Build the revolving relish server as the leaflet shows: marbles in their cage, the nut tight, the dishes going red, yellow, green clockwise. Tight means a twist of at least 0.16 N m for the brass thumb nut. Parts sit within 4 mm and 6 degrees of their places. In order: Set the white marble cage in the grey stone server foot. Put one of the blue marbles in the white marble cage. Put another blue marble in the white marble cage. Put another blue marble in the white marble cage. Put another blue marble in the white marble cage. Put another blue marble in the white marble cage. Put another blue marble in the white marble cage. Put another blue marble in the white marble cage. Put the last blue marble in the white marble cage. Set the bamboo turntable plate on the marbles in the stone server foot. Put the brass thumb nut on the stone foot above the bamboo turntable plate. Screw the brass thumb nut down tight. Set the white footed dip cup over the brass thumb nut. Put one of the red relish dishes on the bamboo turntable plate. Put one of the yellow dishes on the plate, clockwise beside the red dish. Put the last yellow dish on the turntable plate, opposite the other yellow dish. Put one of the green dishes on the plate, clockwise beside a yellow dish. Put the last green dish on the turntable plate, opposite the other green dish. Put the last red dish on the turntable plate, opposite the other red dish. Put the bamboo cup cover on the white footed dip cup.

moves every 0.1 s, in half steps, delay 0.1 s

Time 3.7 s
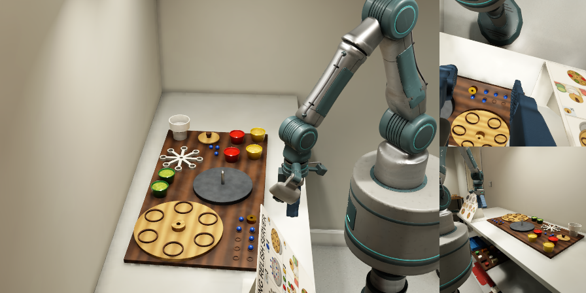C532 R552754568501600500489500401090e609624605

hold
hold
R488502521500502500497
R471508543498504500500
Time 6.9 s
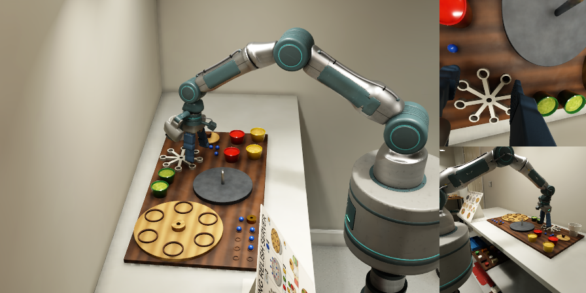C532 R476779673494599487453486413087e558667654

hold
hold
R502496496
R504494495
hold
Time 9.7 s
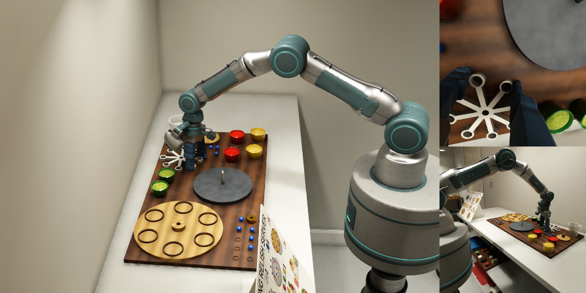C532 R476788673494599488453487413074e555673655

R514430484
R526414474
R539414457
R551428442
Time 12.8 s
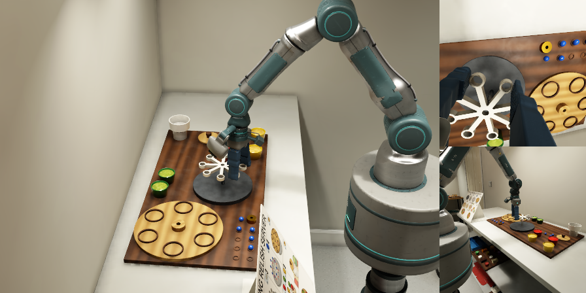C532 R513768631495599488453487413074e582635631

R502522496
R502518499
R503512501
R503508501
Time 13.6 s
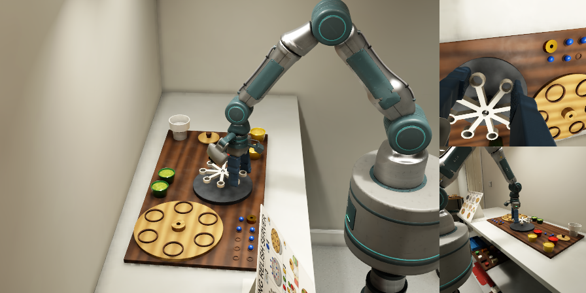C532 R513774630494599488451487414074e579638631

hold
hold
R503512501
R503526501
R503536501
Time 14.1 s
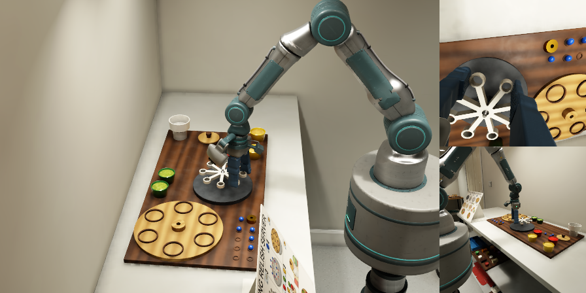C532 R513775630494599488451487414074e578639632

R502534499
R502528499
R503518498
R504508500
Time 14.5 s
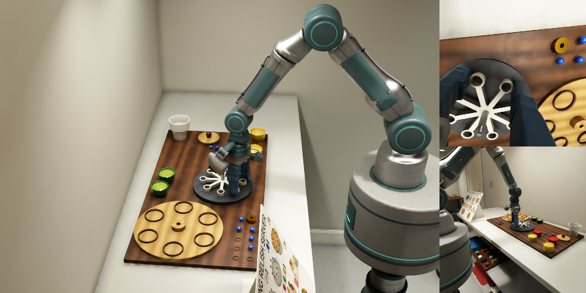C532 R513783630495599488451487414074e573642632

hold
hold
R501498497500500500510
R501498494
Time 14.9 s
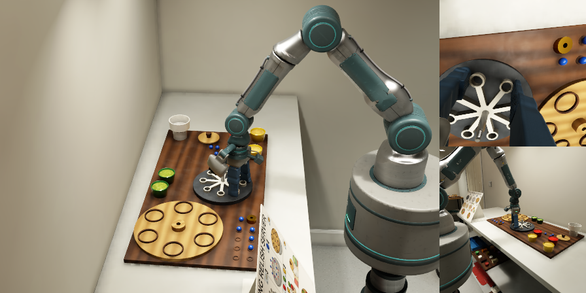C532 R513784631494599489451487414074e573643632

hold
R501496497
hold
hold
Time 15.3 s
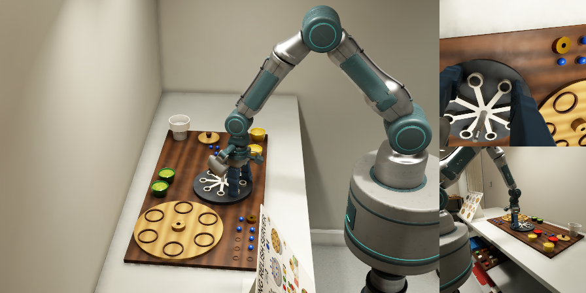C532 R513784630494599489451487414084e573643632

R503498501
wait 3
R501476494500498500500
R502456484498494501500
R506456461497482502500
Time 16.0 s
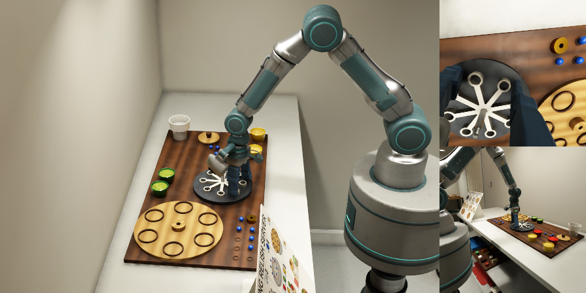C532 R513781629494599488452487413084e573642631

R510472440496472500500
R510488425496466500500
R509496421496464502500
R511500419494462501500
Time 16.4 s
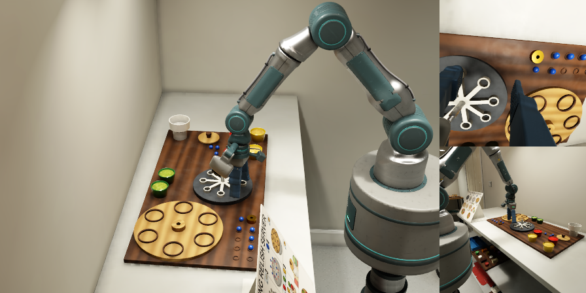C532 R514777617496599485470484406084e577639627

R511502424494464500500
R509502437494470500500
R508500453496478501500
R505498473496486501500
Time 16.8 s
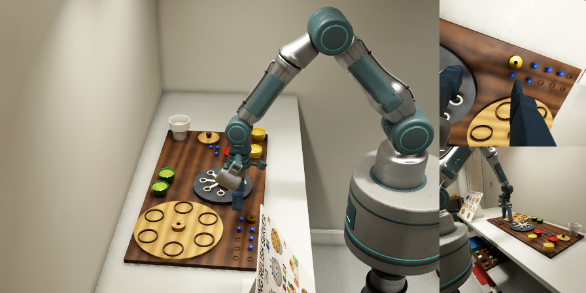C532 R516777602500598481493481402084e576640620

R504498487
R502498496498498500500
hold
hold
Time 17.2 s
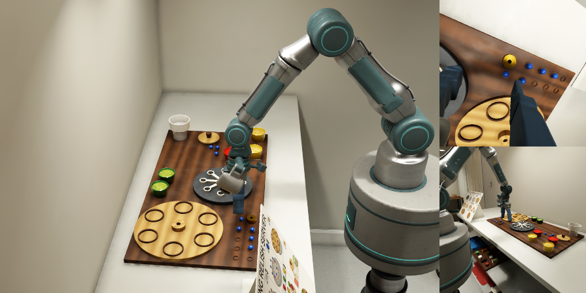C532 R516777599500598480498480402084e576640618

hold
R502502502500500500460
R502508502500500500460
R502512502500500500460
R502512502500500500460
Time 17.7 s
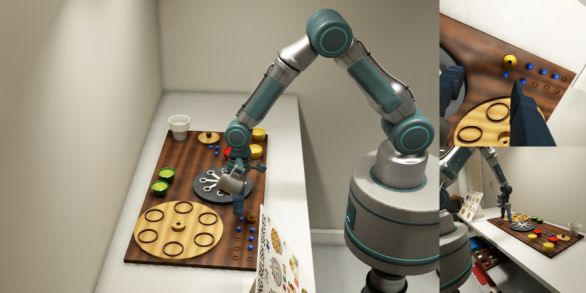C532 R516779599501598480498480402074e575641618

R502510502500500500461
R502510502
R502510500
R502512500
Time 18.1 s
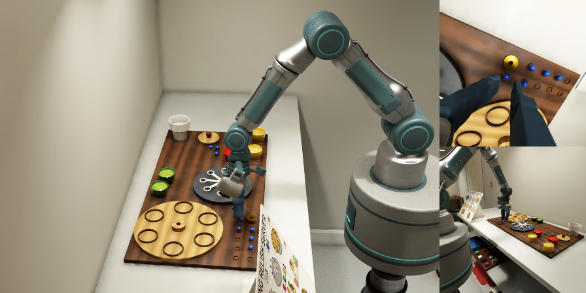C532 R516781600501598480498480402024e573642618

R502520500
R502528502
R502528502
R502520502
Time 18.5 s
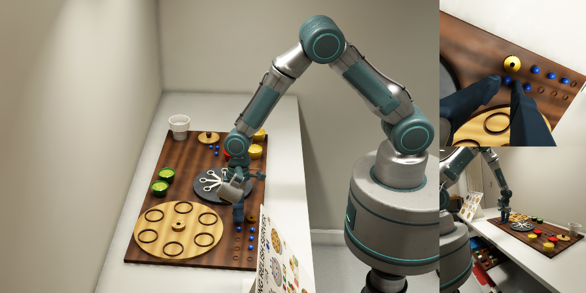C532 R516787599501598480498480402024e571645618

R502510502
hold
hold
R502500502500500500487
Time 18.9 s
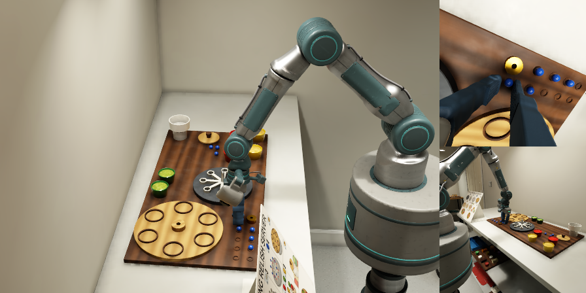C532 R516788600501598480498480402023e569647618

R502500504
hold
R502500504
R502500504498500500495
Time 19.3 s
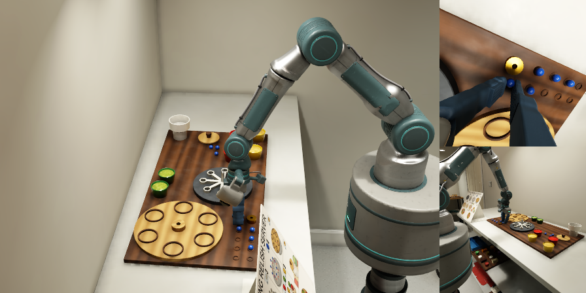C532 R516788600501598480498481402014e569646618

hold
hold
hold
R501478510502502500500
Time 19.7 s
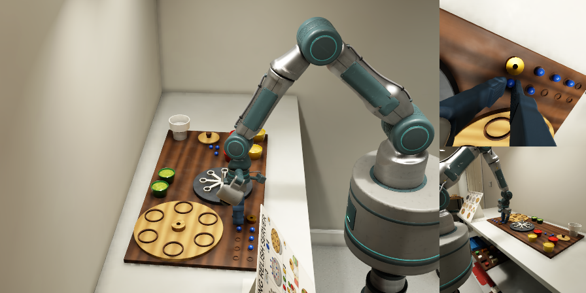C532 R516788600500598479498479402013e569646618

R501456522502504500500
R494444551500512500500
R492448582498520500500
R487460603498524500500
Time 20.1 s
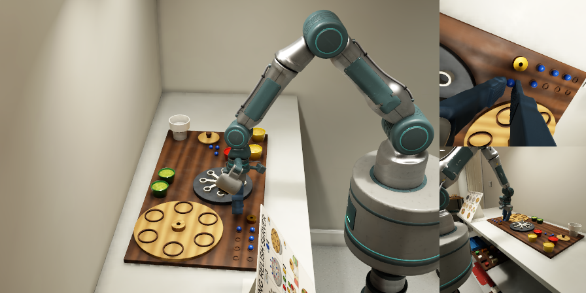C532 R515781607499598480492480402013e573642621

R489472608500524500500
R489494598502522500500
R492508579502520499500
R495522548502512499500
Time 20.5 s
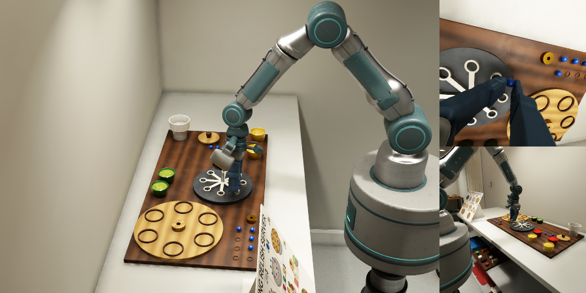C532 R512777628496598479476479405013e576640632

R500524522
R501516504
hold
hold
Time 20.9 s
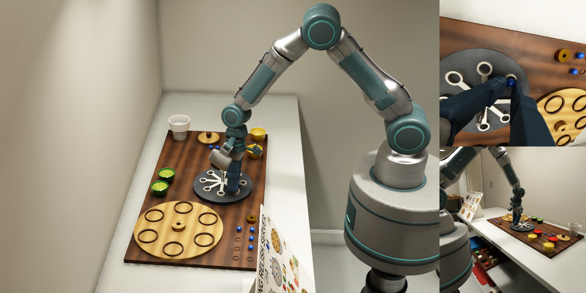C532 R512781632495598480473480406013e573643636

R502498499
R502498499500500500511
R501498497
R500496494
hold
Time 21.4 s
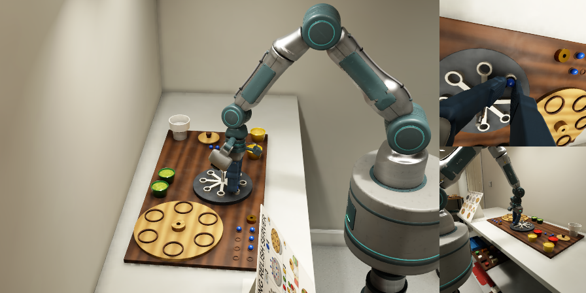C532 R512781632496598480473480406019e573643636

hold
hold
hold
hold
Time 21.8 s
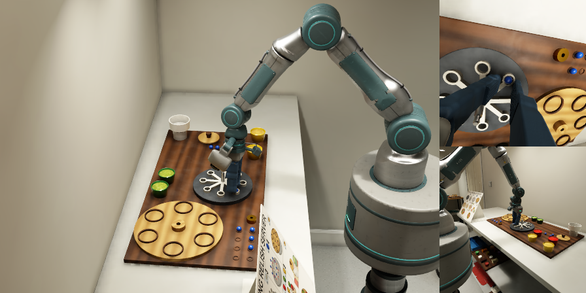C532 R512781631496598480473480406024e573643635

hold
hold
hold
hold
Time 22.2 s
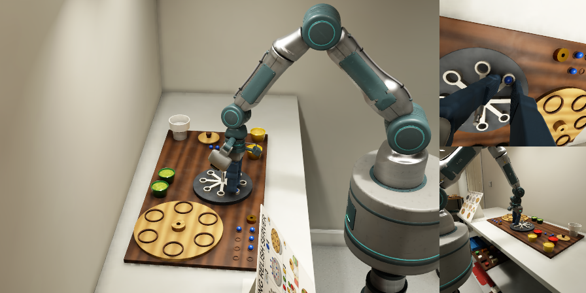C532 R512781631496598480473480406024e573643635

R504480488500498500500
R506464472500494500500
R509464441500484500500
R512480412500478500500
R512496392500474500500
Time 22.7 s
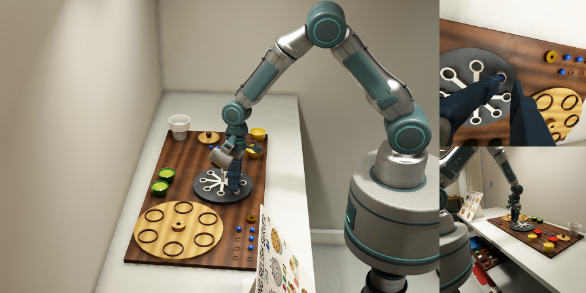C532 R513776626496598480478480405024e576640632

R514502388500472500500
R515504390500470500500
R516504394498472500500
R513504412498476500500
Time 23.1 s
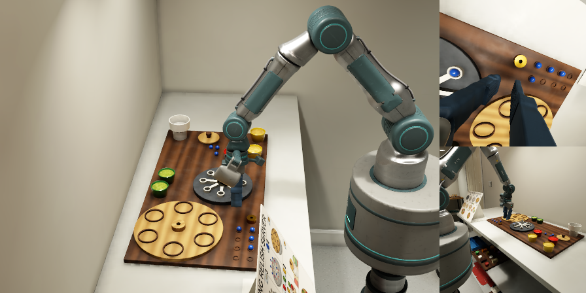C532 R515776603501598481497481402024e576640620

R509502435498482500500
R507500462498490500500
R506498482498496500500
R504498494
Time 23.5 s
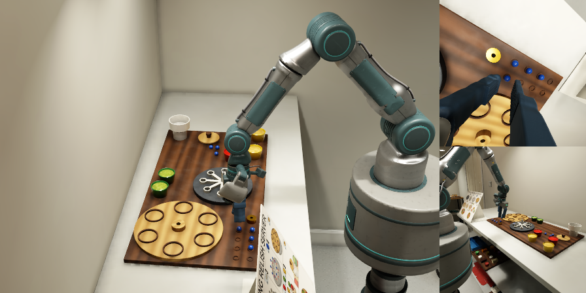C532 R517777589503598481510481402024e575641613

hold
hold
hold
hold
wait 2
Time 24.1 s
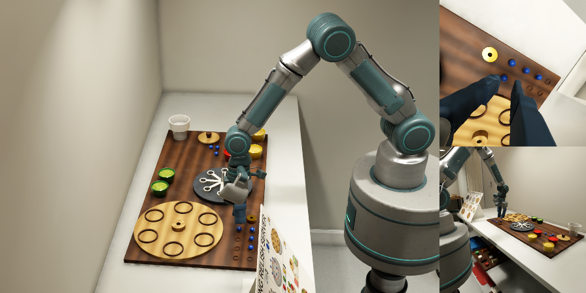C532 R517777588503598480510480403024e575641612

R502496504
hold
hold
hold
R502520502
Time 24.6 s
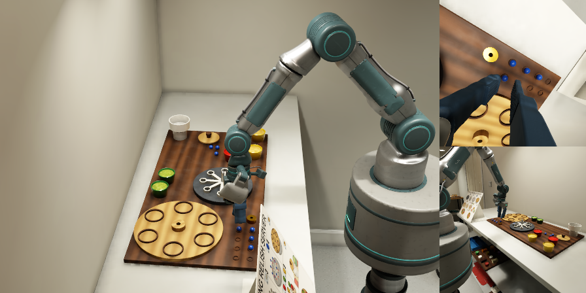C532 R517777588503598480510480403024e576641612

R502540502
R502548502
R502540500
R504530500
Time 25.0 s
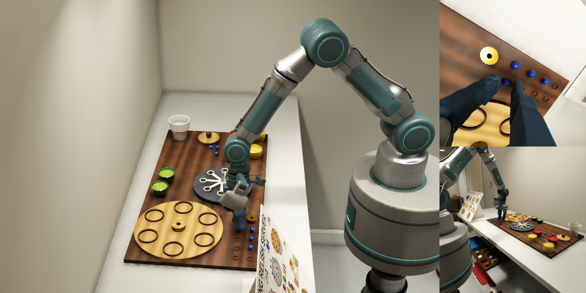C532 R517785588503598480510480403024e572645612

R504520500
R502508502
R502502502500498500500
hold
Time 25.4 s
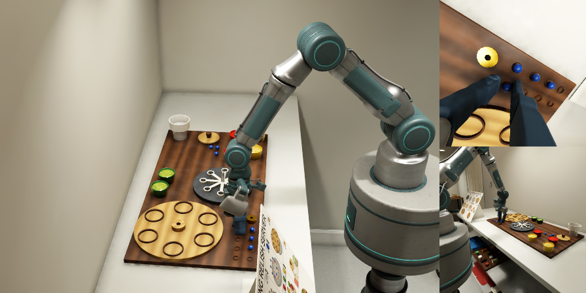C532 R517788588503598480510480403024e569647611

hold
R502502502498500500486
R500502504
hold
R502502504
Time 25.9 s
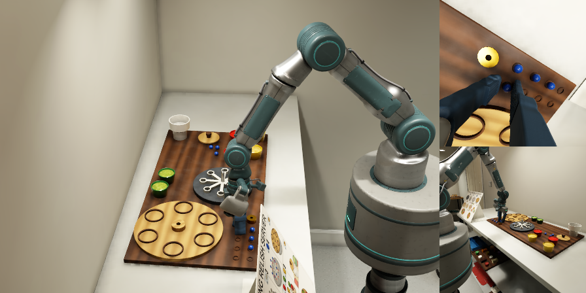C532 R517788588503598480511480403022e569648611

hold
hold
R502500502500500500495
hold
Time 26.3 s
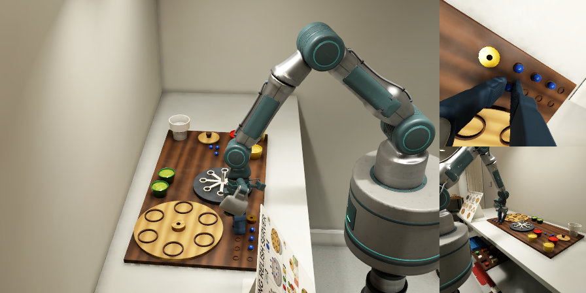C532 R517788589503598480511480403014e569648612

hold
R500480510502498500500
R496458522500494500500
R485446552500482500500
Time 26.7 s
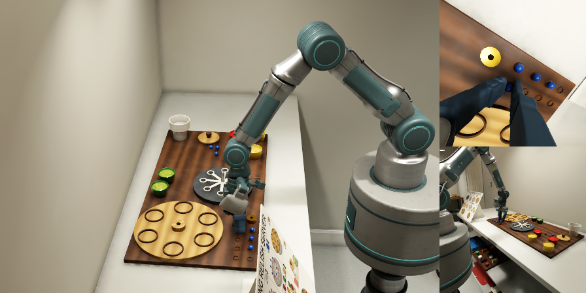C532 R516786589503598480512480403013e569647612

R477450579500470500500
R471464596500464498500
R470476599500464498500
R471482600500462498500
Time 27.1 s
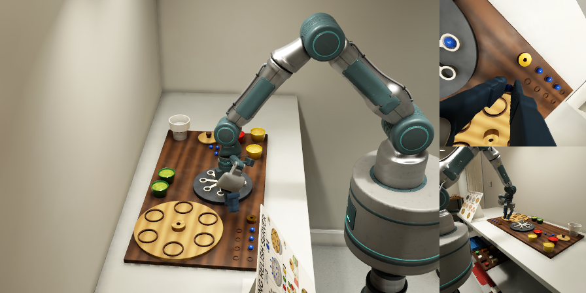C532 R511778605508598480532479408013e571644620

R471486598500462500500
R474498588502466501500
R478514571502474501500
R488524543502484501500
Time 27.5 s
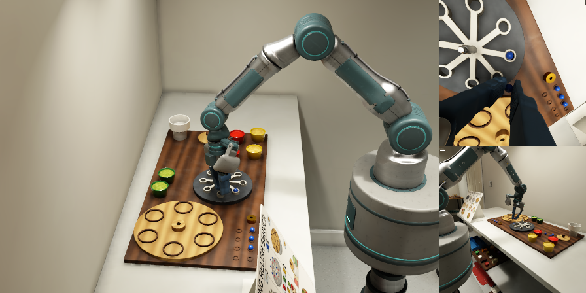C532 R505777624512598482554478419013e568648629

R497526519
R503516502502498501500
hold
R501498498
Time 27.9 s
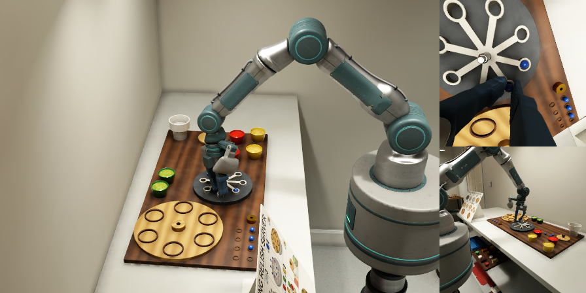C532 R504781628513598484558479422013e564652632

hold
R503498499500500500510
R504498498
R505498496
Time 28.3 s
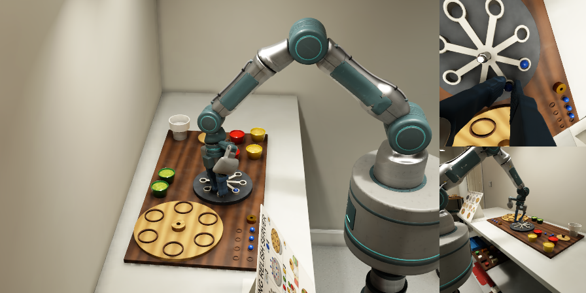C532 R504781628513598484558479421022e564652632

hold
hold
R503498499
hold
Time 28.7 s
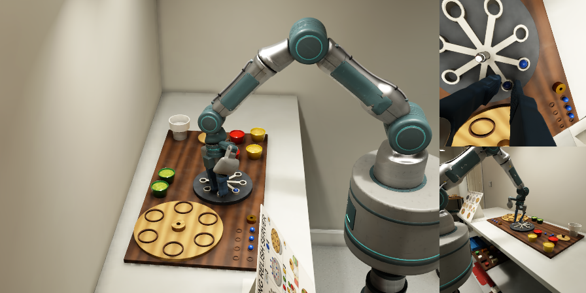C532 R504781628513598484558479421024e564652632

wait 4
R504498498
hold
hold
hold
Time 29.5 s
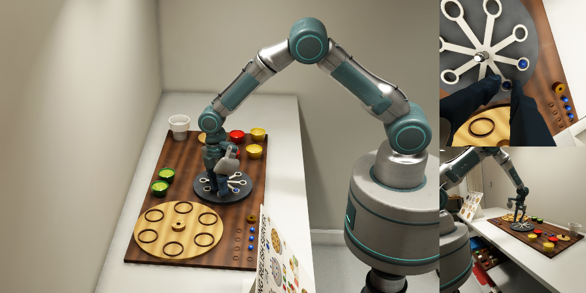C532 R505781627513598484558479421024e564651632

R505480491498496499500
R512464479498492499500
R528464458500480500500
R542478441500470500500
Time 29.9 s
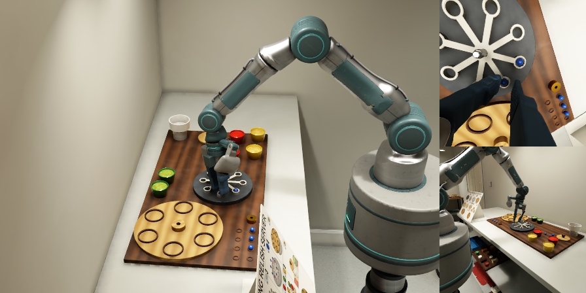C532 R505778625514598483560478423023e566650631

R550490428500466500500
R551498426500464500500
R552502423500462500500
R552504424500462500500
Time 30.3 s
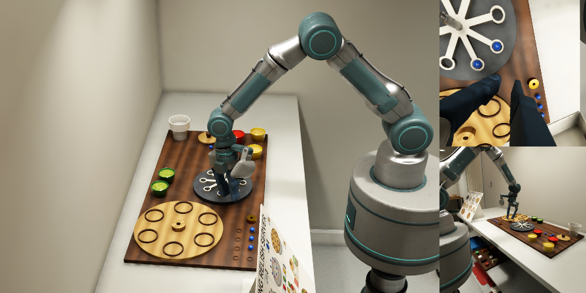C532 R515775612517598487576479439023e571644622

R550502423500464500500
R550502426499464498500
R544502439497468499500
R534502454497476499500
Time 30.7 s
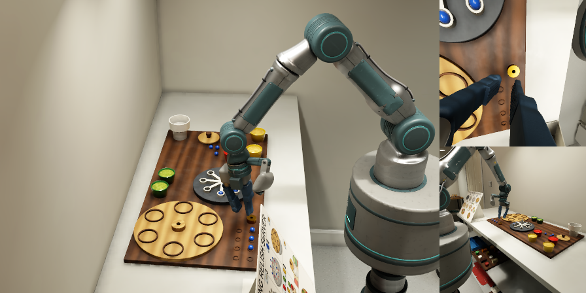C532 R525777596519598493590479461023e574642612

R522500472497486499500
R513498485500492500500
R505496496500498500500
hold
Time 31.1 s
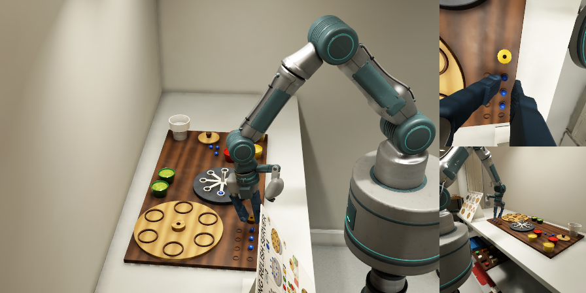C532 R530777589520598495594479473023e576642608

hold
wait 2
R503498503
hold
hold
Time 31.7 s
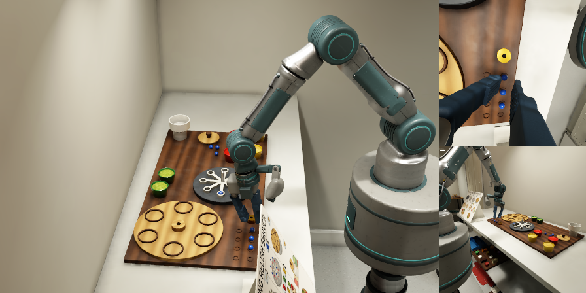C532 R530777589521598495594479473023e576641608

hold
R501518504
R500538506
R500546506
R501540504
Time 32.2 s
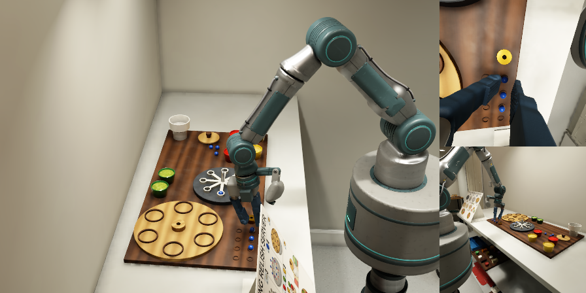C532 R530781589521598495594479473023e574644608

R503530501
R503520501
R503508501
hold
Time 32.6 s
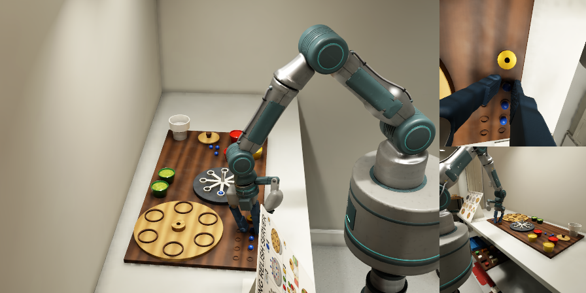C532 R529788590521598495594479473023e570648607

hold
R501500502500500500486
R499500503
hold
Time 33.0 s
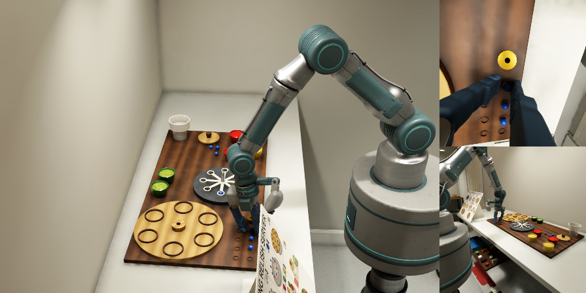C532 R529788590520598495594479473022e570648607

hold
hold
R501498502500500500495
hold
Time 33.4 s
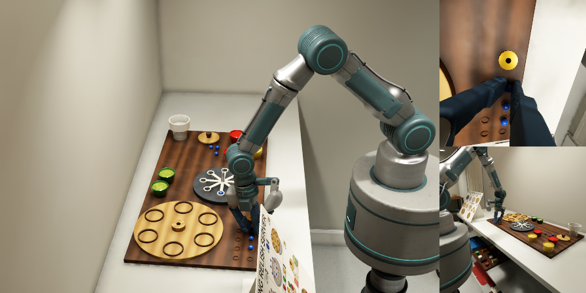C532 R529788590520598495594479473014e570648607

hold
R502476506
R501454513500504500500
R497444542500514500500
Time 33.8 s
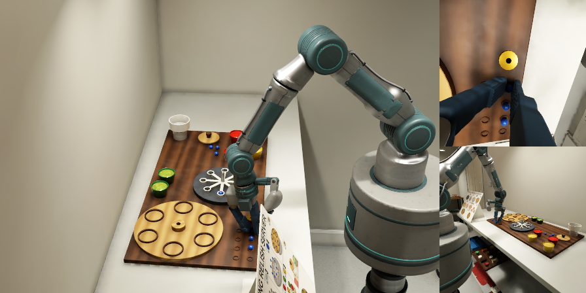C532 R529787590520598495594479473013e570647607

R493452572500526500500
R490468596500534500500
R489480607500536500500
R489486609500538500500
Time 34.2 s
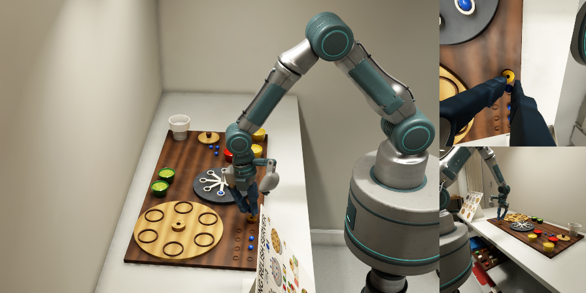C532 R527778602519598491588479458013e575641616

R489486610502538499500
R489486611502538499500
R488490610503538500500
R490502601503536500500
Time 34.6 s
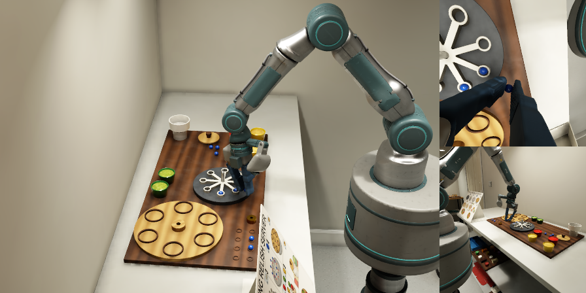C532 R524776625517598486574478436013e576640630

R492514586503530500500
R494526553502518501500
R498528522502508501500
R501520503
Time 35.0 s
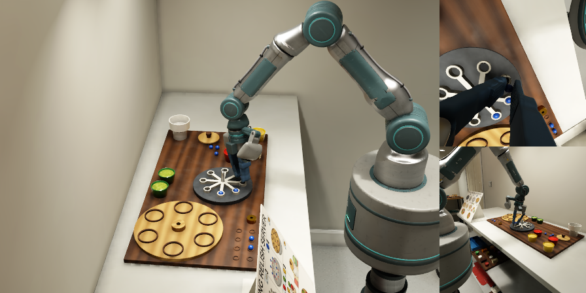C532 R522778642513598483559478422013e574643640

hold
hold
hold
hold
hold
